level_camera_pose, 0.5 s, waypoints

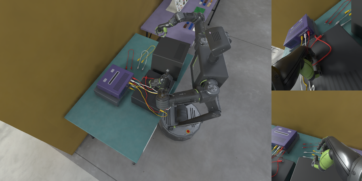R 201 977 1125, -24 91 -35, -82 1 57, 11, tips 17 29 106, 17 66 108, 6 44 74, -10 40 66, -21 39 59. L 168 1275 800, 4 100 -1, 94 -4 -34, 10, tips 17 -29 106, 17 -65 107, 7 -43 74, -10 -41 66, -21 -39 60. Base. Camera 1391, 0 86 51, 100 0 0
R550744531476591465418501557011t500500500i500500500m500500500r500500500l500500500 L542819450504600499594496466010t500500500i500500500m500500500r500500500l500500500 B500500500

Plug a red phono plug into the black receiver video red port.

Rl501500500 L542819450504600499594496466001t500495501i500509501m500499500
